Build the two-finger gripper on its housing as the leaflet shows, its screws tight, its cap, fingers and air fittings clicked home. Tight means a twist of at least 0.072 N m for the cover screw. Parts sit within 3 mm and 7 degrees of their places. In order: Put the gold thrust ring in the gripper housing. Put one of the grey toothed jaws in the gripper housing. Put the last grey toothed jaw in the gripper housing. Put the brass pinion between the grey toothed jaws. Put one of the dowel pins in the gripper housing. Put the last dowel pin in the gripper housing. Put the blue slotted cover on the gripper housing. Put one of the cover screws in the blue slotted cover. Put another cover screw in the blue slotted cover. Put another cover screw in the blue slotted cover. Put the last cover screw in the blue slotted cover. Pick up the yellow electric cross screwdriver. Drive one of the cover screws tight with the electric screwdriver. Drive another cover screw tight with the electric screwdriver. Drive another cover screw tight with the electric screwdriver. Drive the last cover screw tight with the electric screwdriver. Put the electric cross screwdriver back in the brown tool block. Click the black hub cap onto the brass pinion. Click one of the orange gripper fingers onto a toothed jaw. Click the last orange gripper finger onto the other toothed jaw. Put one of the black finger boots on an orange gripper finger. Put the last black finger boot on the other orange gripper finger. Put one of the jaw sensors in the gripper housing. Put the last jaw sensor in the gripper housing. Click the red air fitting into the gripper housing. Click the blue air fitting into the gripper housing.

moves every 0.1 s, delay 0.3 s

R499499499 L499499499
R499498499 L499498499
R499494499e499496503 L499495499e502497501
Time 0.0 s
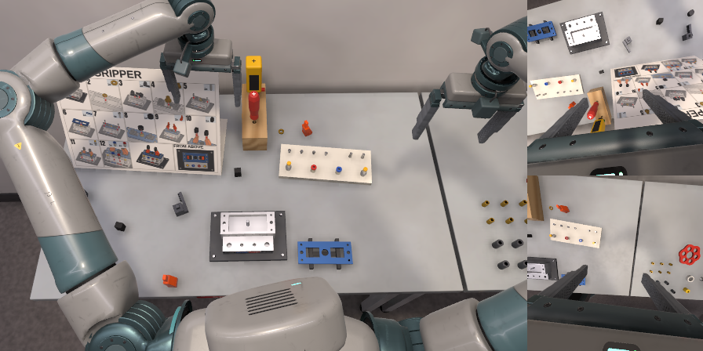C564 R600689366500600500600500494128e637610289 L469696394500600500400500506128e398641348

R499489499e499491503 L500490499e502491501
R500483499e499484503 L500484498e501485502
R500478498e499479503 L500478498e501480502
R500474498e499475503 L499473498e501477501
R499469498e498473502 L499469499e502474501
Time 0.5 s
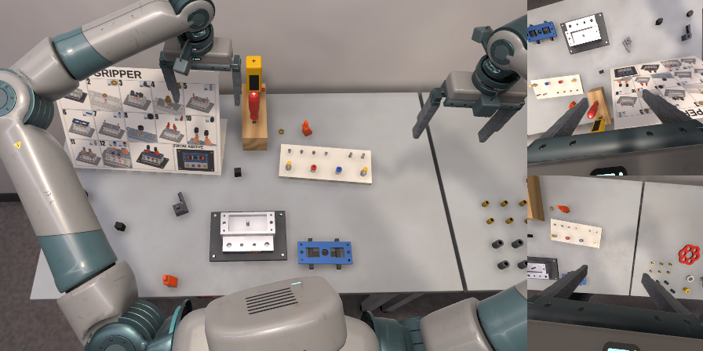C564 R600687366500600500600500494128e637609289 L469695394500600500400500506128e398640348

R499468499e498473503 L499468499e502473501
R499468499e498473503 L500468499e503473501
R499472499e499474504 L500472499e502474501
R499472499e498474503 L500472499e502474501
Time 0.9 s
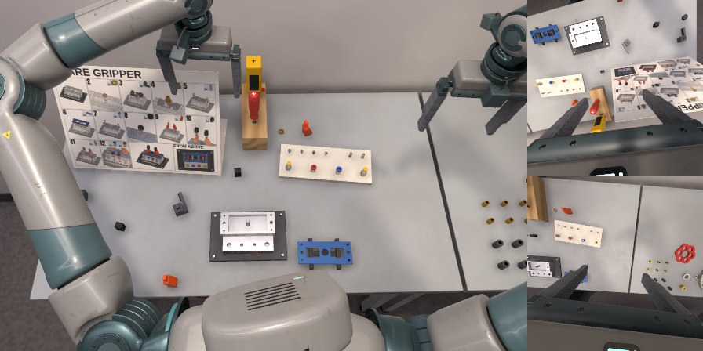C564 R600679366500600500600500494128e637601289 L469686394500600500400500506128e398632348

R500474499e499475503 L499474499e501476501
R500475499e499475503 L499475499e501477501
R500474498e499475503 L499474498e501476502
R499474498e499475504 L499475498e501476502
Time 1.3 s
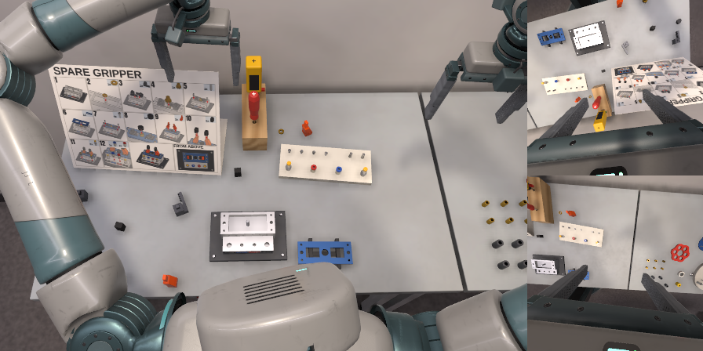C564 R600669366500600500600500494128e636592289 L469676394500600500400500506128e398622348

R499472498e499474503 L499473498e502475501
R499474499e499475504 L499474499e502476502
R499473499e498474503 L500472499e502475502
R499474499e499475504 L500474499e502475502
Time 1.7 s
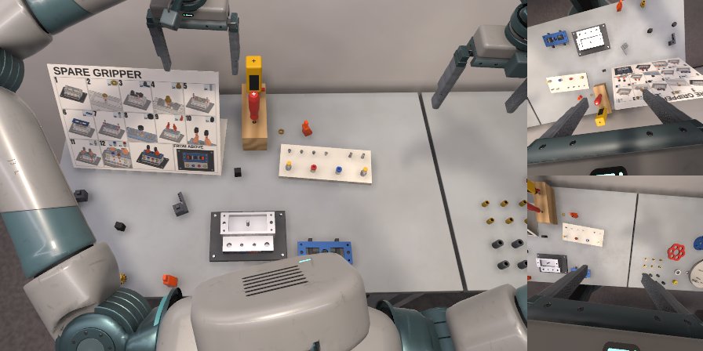C564 R600660366500600500600500494128e636583289 L469667394500600500400500506128e398613348

R499473499e499474503 L500473499e502475501
R499474498e499475504 L499475499e501476501
R500474498e499475503 L499474498e501476501
R500474498e499475503 L499474498e501476501
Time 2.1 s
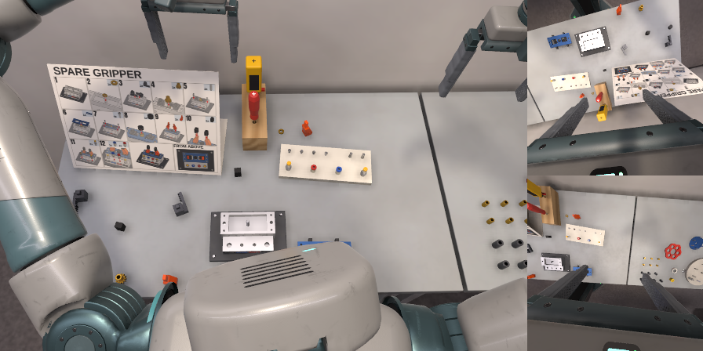C564 R600651366500600500600500494128e636574289 L469658394500600500400500506128e398604348

R500473499e499475504 L499474498e502476502
R499473499e499474504 L500473499e502475502
R499472499e499473504 L500472499e502474502
R499472499e499473504 L500472499e502474502
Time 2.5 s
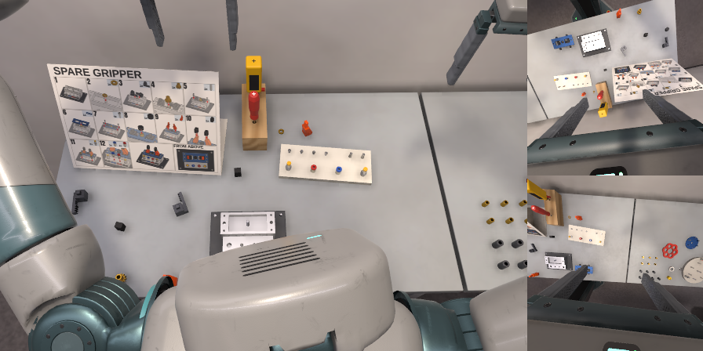C564 R600642366500600500600500494128e637565289 L469650394500600500400500506128e398595348

R499471499e498473504 L499471498e502474501
R499473498e498474503 L499473498e501475501
R499476498e499475504 L499476498e501477501
R499481498e500478505 L499481499e500479502
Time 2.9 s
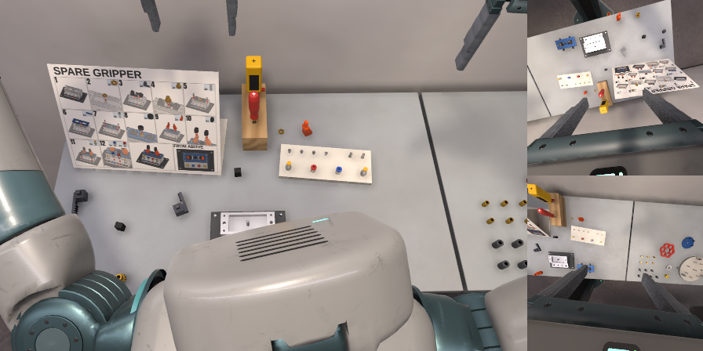C564 R600633366500600500600500494128e637555289 L469640394500600500400500506128e398586348

R499487499e500484505 L499487499e501486502
R499493499
hold
hold
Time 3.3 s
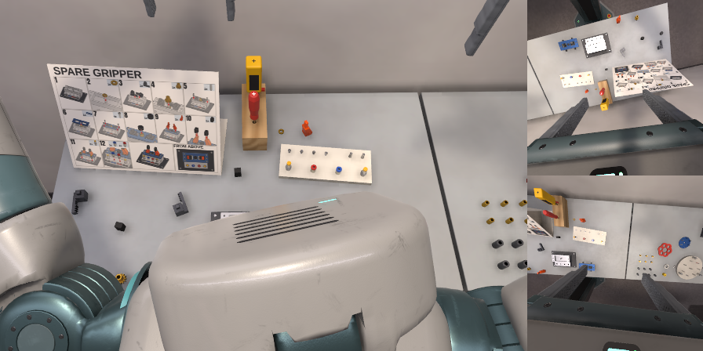C564 R600624366500600500600500494128e637547289 L469632393500600500400500506128e398577348

hold
hold
hold
B499499508
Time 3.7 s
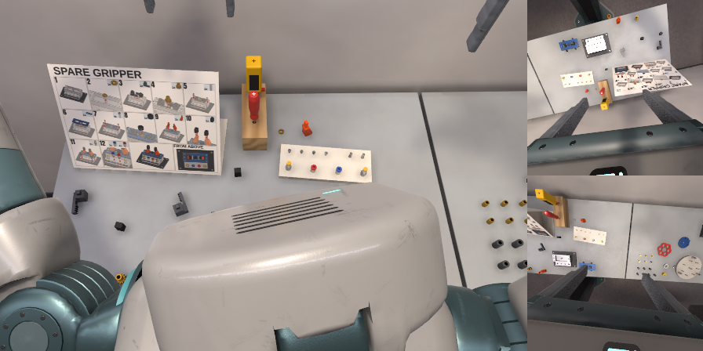C564 R600623366500600500600500494128e637545289 L469631394500600500400500506128e398576348

B497496523
B494493540
B492491554
B491490565
B490489571
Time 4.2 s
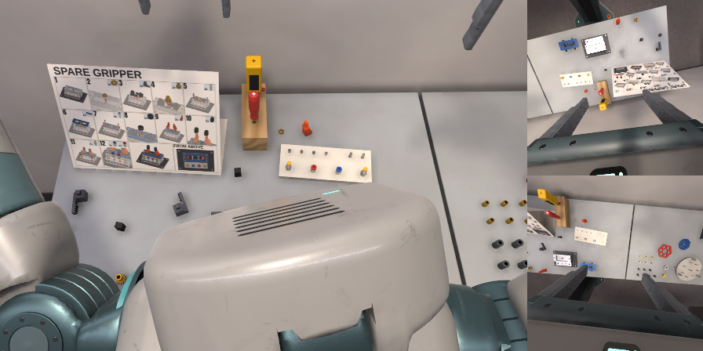C564 R597623368500600500600500497128e636545292 L466631392500600500400500503128e395575345

R499498498 B490489571
B491489565
B493491555
B494494541
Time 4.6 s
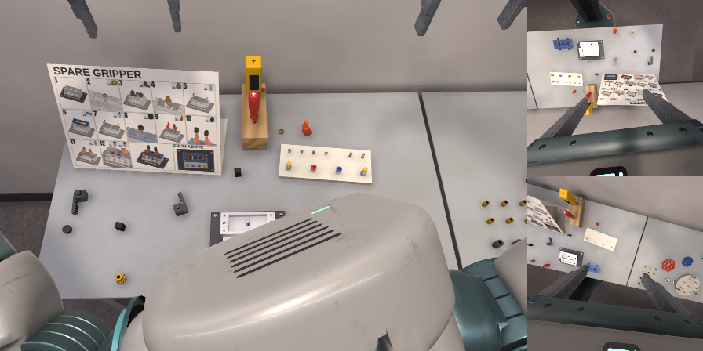C564 R580623377500600500599500512128e629545310 L447631381500600500401500488128e383575320

B497497523
hold
R500499499
hold
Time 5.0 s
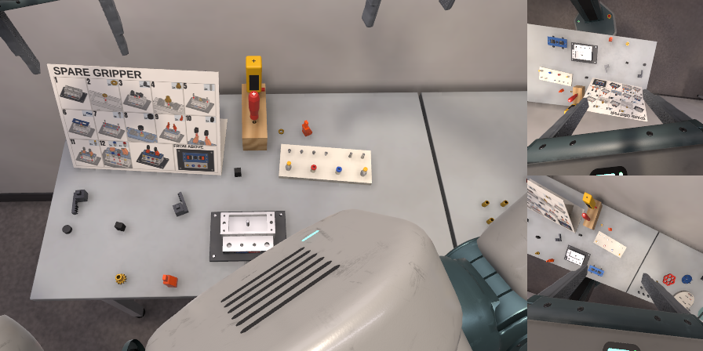C564 R559623384500600500596500529128e620544326 L427631365500600500404500471128e375576297

hold
hold
hold
hold
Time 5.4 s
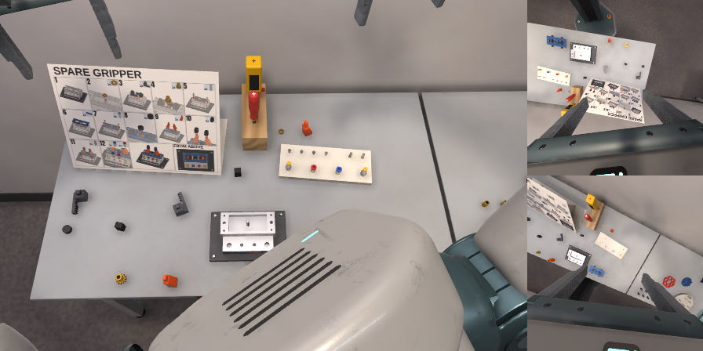C564 R556623385500600500595500531128e619545328 L424631363500600500405500469128e375576295

R501499499
R503498500500501501500
R506497500501502502500
R509495499501502503500
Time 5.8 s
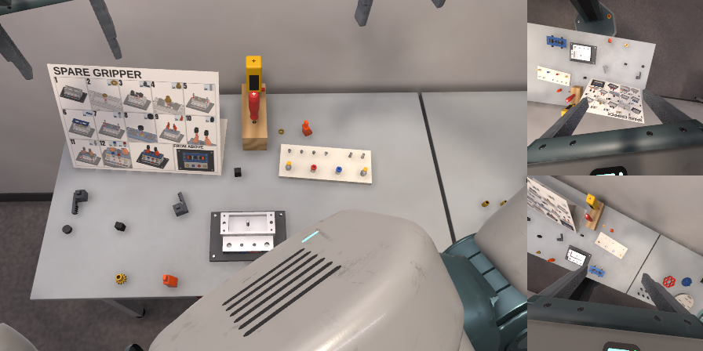C564 R556623385500600500595500531128e619545328 L425631363500600500405500469128e375575295

R512494499502503504500e512504493
R515493499502503504500e514504491
R518492500502504505500e517505489
R520492500502504506500e521509487
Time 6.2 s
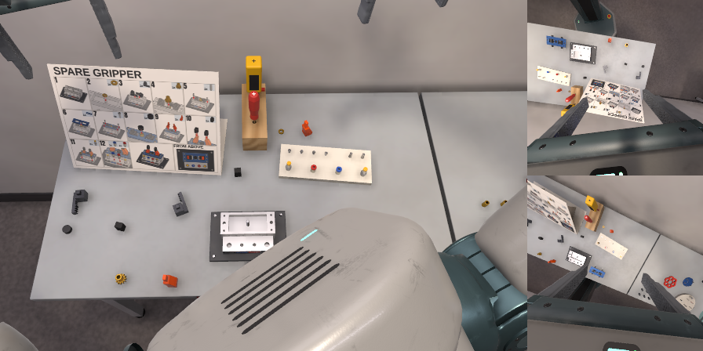C564 R557622386499600500595501530128e621545326 L424631363500600500405500469128e375575295

R521492500503505507500e524511485
R522493500503505508500e526514484
R524493499503506509500e528516483
R525494499503506510500e529520482
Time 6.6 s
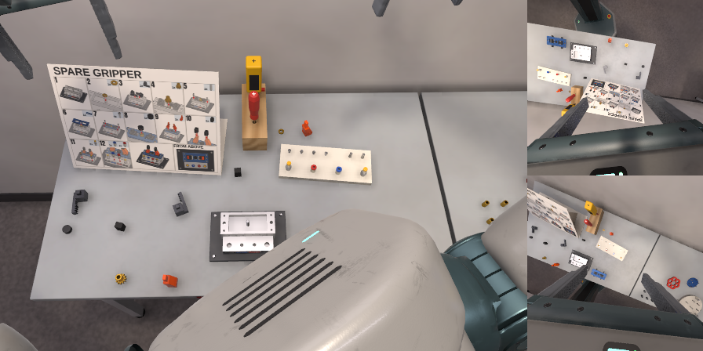C564 R564620386492600503596507526128e628547322 L425631363500600500405500469128e375575295

R524495499503506511500e530523482
R523497498503505512500e531527482
R522498498503505513500e531530483
R520501498503504514500e531535483
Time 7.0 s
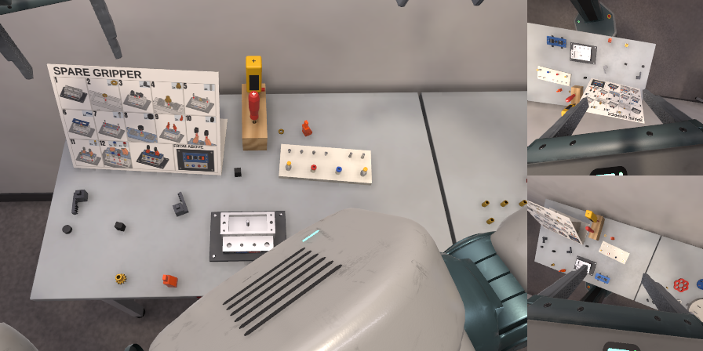C564 R572618386481598507597517520128e639553315 L425631363500600500405500469128e375575295

R517502499503504515500e530539485
R514504499503503516500e528542487
R510505499503503516500e526545490
R505507500503501516500e523548493
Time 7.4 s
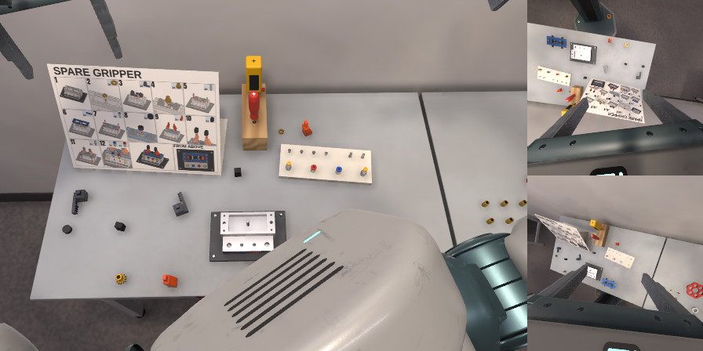C564 R579617386469594512594529515128e650564308 L425631363500600500405500469128e375575295

R499508500503500517500e519551498
R493509502503499517500
R487508503502498518500
R482509504502496517500
